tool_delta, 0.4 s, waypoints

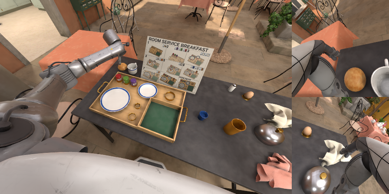R 667 449 178, 0 100 0, 77 0 64, 104, tips 9 -10 133, 26 112 135, 7 113 135, -11 43 72. L -196 528 747, 0 100 0, 17 0 -99, 104, tips 9 10 133, 26 -112 135, 7 -113 135, -11 -43 72. Base. Head 14 54. Camera 1457, 0 81 58, 100 0 0

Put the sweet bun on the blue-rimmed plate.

R500500501t500500500i500501500m500500500r500500500 L501500507500500500495t500497501i500504501m500504500r500501501 B500500500
